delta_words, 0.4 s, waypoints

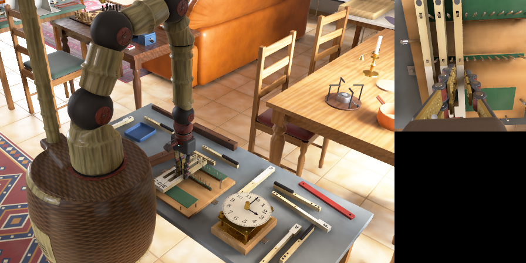R -37 1042 1296, 0 100 0, 74 0 -67, 16. Base. Camera 1095, 1 54 84, 100 -2 0

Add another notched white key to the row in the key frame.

R right 16 up 34 near 6 tipaway 0 open 1 B500500500
